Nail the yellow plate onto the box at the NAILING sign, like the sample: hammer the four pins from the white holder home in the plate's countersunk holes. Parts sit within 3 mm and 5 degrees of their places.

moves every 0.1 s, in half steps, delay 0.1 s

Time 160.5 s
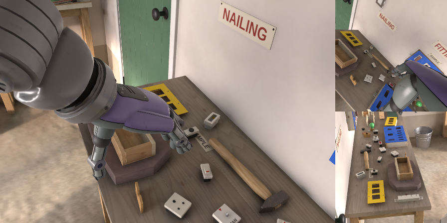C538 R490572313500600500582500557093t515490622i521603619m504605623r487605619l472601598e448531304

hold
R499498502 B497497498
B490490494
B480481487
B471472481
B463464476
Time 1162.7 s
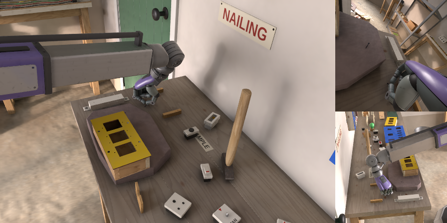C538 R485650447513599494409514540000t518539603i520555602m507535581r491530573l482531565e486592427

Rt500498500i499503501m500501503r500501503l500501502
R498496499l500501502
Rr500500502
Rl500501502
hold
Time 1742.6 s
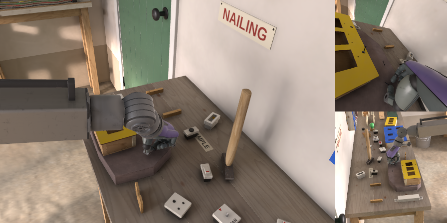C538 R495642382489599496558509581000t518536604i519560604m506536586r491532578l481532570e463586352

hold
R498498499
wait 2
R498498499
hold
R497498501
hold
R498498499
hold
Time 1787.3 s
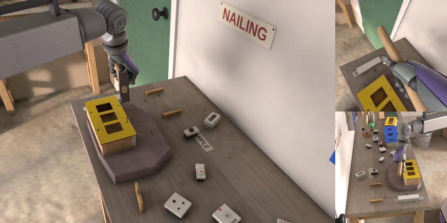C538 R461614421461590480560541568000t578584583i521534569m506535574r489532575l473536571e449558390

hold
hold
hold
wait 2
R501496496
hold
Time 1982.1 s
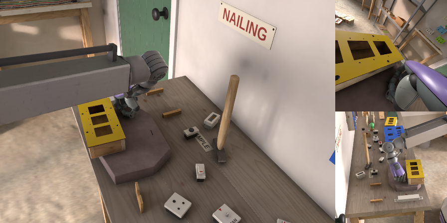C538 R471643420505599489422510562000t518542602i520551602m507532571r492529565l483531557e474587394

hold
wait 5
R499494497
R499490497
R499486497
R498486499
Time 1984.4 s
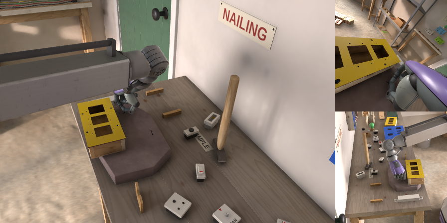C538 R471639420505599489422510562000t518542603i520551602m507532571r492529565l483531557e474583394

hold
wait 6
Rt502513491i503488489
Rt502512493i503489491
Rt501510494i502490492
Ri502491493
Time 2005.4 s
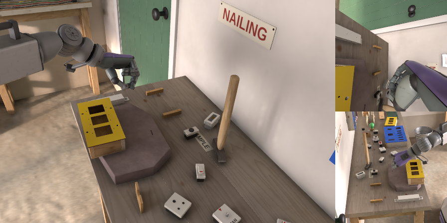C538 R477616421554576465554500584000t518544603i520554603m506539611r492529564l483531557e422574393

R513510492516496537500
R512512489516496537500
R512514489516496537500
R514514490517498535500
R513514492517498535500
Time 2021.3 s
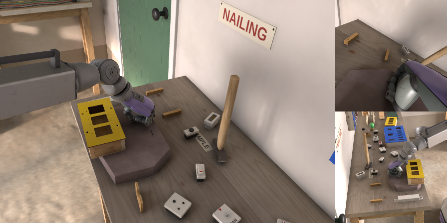C538 R482644414490599505598509517000t517542603i520554603m506536587r492531578l482532570e444587385

R501504498
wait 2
Rt500498501
Rt501500499i501497498m500500499r500500498l500500499
Rt501503498i501495497m500498496r500499496l501499497
Rt501505497i501494496l502499496
R499504497t501505498i501495497m500498496r500499496l502500496
Rm500498496r500499496l502500496
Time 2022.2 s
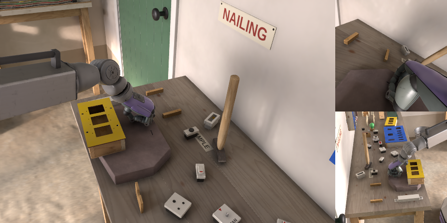C538 R482644414489599505598510517000t517542602i520552601m506535584r492531576l483531568e444587385

Rm500498496r500499496l501499496
R501504498t501505499m500499496r500499496l501499496
Rm501499496r500499496l500499496
R501506498m501499496r500499496
Rm500499496r500499496l500500498
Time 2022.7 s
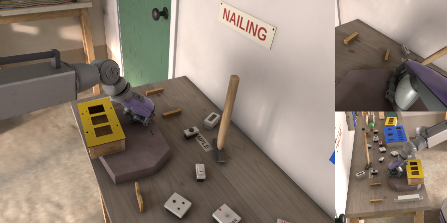C538 R482644414489599505598510517000t518542602i521552601m507532578r492529571l484530561e444587385

Rm500499496r500499496l500501498
R501504498
Rm500500497r500500497l500501498
R501506498
hold
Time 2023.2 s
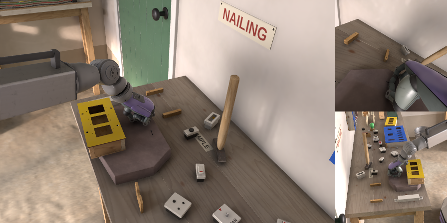C538 R482644414490599505598510517000t518542602i521552601m507531573r492528566l483531557e444587385

Rm500501498r500501498
hold
hold
R501500498
R501500498500498500500
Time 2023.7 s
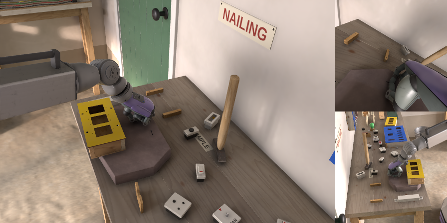C538 R482644414490599505598509517000t518542602i521552601m507532570r492529564l483531556e444587385

R501498498
R499494497497498501500
R501490498
R501490498500500500500r499500498
R499492497i500495496
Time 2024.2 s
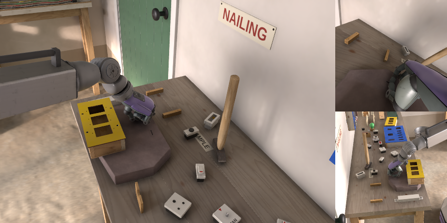C538 R482643414489599503598510518000t518543603i521552602m507532570r492529564l483531556e444586385

hold
Rr500500499
hold
Rt500502499i499497498m500500501l501500502
Rm500500503r500501501l501500504
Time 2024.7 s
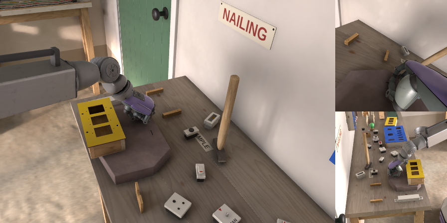C538 R482642414489599504598510518000t518543602i521552602m507532570r492529564l483531556e444586385

Rm500501505r500501502l501500505
hold
Rm500501504r499500502l500500504
hold
hold
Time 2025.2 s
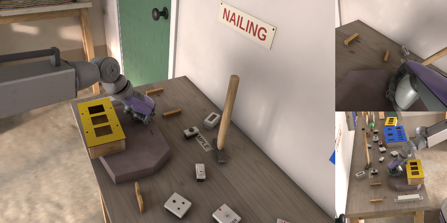C538 R482642414489599504598510518000t517543602i520552602m507533575r492529568l483531560e444586385

Rm500500502r500500501l501500502
Rl501500502
hold
hold
hold
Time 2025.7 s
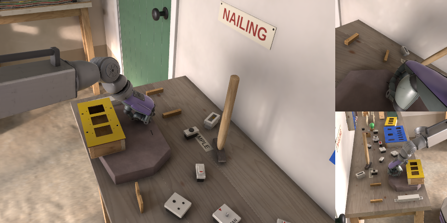C538 R482643414489599504598510518000t517543602i520552602m507533577r492529570l483531562e444586385

hold
Rt501503498i501495496m500500499r500500497l501500500
Rt501504498m500500497r500500496l501500499
hold
Rt501505497i501494496m500500496r500499496l501500498
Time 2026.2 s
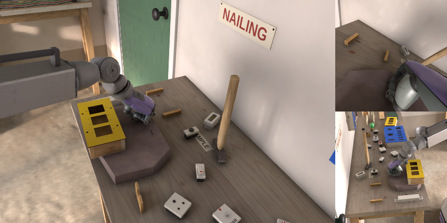C538 R482643414489599504598510518000t518543602i520552602m507533576r492529569l483531561e444586385

hold
Rt501506496i501493495m500499497r500500496l500500498
Rt500504498i499495497
Rt500502499i498497498m500500501l501500501
Rm500501504r499501501l501500503
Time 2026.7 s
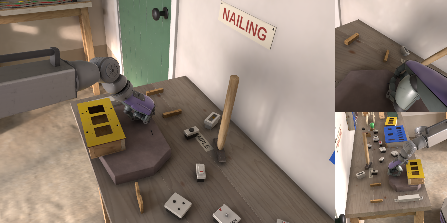C538 R482643414489599504598510518000t516543602i520552603m507532572r492529565l483531558e444586385

Ri501497497m500501505r499500503l501501504
Rm500501504l500501504
Rm500500503r500500502l500501504
hold
Rl501500502
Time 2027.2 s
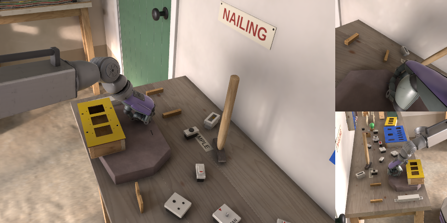C538 R482643414489599504598510518000t517543602i521552602m507533577r492529570l482531562e444586385

hold
R501500498
R501502498
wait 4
R499500497
R499502497
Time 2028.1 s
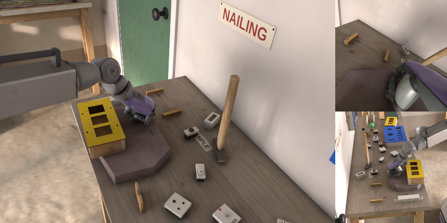C538 R482643414489599504598510518000t517543602i521552602m507533578r492530571l483531563e444586385

R499502497
R499502497
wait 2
Rm500501501
Rt501500500i500499499m499501503r500500501l500500502
Rt500497501i499503500m499502506r499501503l500500504
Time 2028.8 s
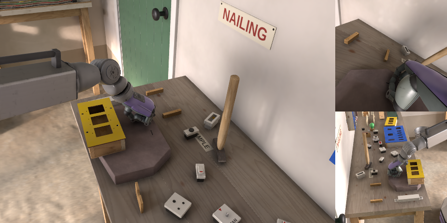C538 R482644414489599504598510518000t517543602i521552602m507533578r492530571l483531563e444587385

Rt500495502i499506502m499502508l500500505
Ri499506502m500502506r500501503l500500505
Rt500495502i498506502r500501503
Ri498505502r500501503l500501502
Rt500497502i498505503l500501502
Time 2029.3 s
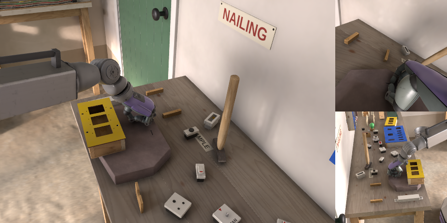C538 R482644414489599504598510518000t517539603i520556602m506536586r492531576l482531568e444587385

hold
R501500498l500501502
Ri498505503
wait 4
Rt500500501i498505503
hold
hold
Rt500503500i500498501
Rt500505500i500496500
R501504498
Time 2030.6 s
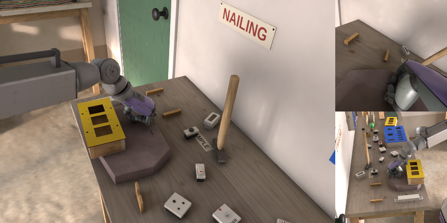C538 R482643414490599504598509518000t517539604i519557603m506536587r491532578l481532571e444587385

R499504497i500497499
Rt500501500i500498499
R499504497
Rt500501500
hold
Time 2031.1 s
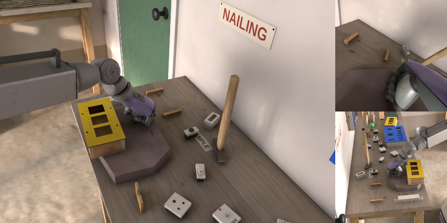C538 R482644414490599504598510518000t517542603i520554603m506536587r491532578l482532571e444587385

Rt500502501
R499504497
Rt500498501i500499500
Rt501500499i501497498m500499498r500499498l501500499
Rt501503498i501495497m500498496r500499496l502499496
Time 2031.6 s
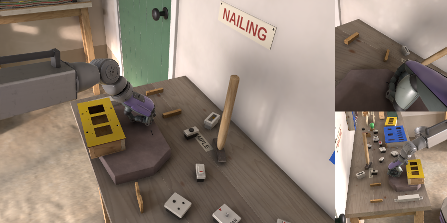C538 R482644414490599504598509518000t517542603i520554602m506536587r491532578l482532570e444587385

Rt501504498i501494497m500498496
R500504500m500498496r500499496l502499496
Rt500502500i500498499m500498496r500499496l502499496
Rm500498496r500499496
Rm500499496r500499496l501500498
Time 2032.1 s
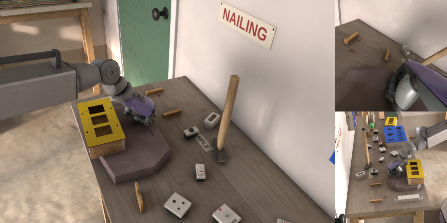C538 R482644414490599504598510518000t518542602i520552602m507533581r492530573l483530564e444587385

R499504497
Rm500501498r500500497l500501499
hold
R501506498
hold
hold
R500504500
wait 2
Rm500500501l500500502
Rm500501503r500500501l500500503
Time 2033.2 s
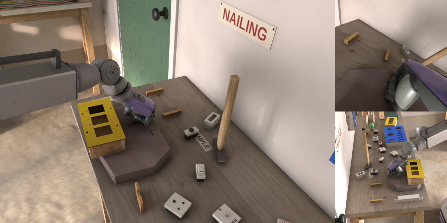C538 R482644414490599504598509518000t517542602i520552601m507533577r492530570l483531562e444587385

R499506497r500500502l500501504
Rm500501503
R501504498
hold
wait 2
R499506497
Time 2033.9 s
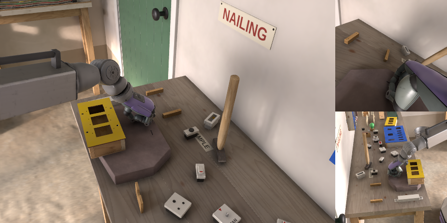C538 R482644414490599504598509518000t517542602i520552601m507534581r492530572l482532565e444587385

hold
hold
R501500498
hold
R501498498
R499494497i501497499m500500501r499500500l501500501
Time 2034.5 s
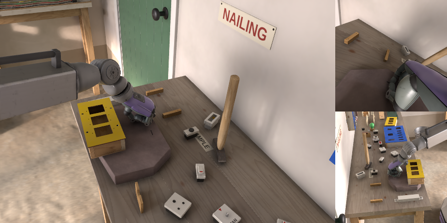C538 R482644414490599504598510518000t517542602i520552602m507534581r492530572l482532565e444587385

R499490497
R499488497502500501500
Rt500503499i500497498
Rt500504498i500496497m500500499r500500499
Rr500500498l501500500
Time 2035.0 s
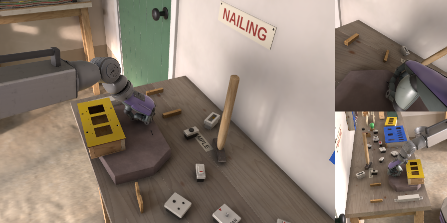C538 R482642414489599505598510518000t517543603i520552602m507534581r491530573l482531565e444586384

Rt501502499i501497498
Rt501503499r500500499
hold
hold
R499500497t500504498i500496497r500500499
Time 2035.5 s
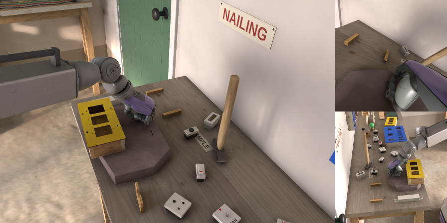C538 R482642414489599505598510518000t518543603i521552603m507534580r492530573l482531565e444586385

R499502497
R501502498t501505497i501495496m500500499r500500498l501500500
R501502498498502499500t501502498i501497497
Rr500500499
R499500497500500500500t500502499m500500501l500500501
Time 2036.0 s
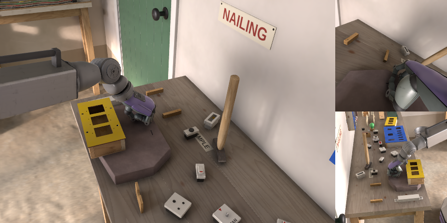C538 R482643414489599504598510517000t518543602i522552602m507534580r492530572l483531564e444586385

R499498497i499497498
hold
Rr499500500l501501501
Rt501501499i501498498m500500501r500500501l501501502
Rt501498501i500502500m500501503r500500503
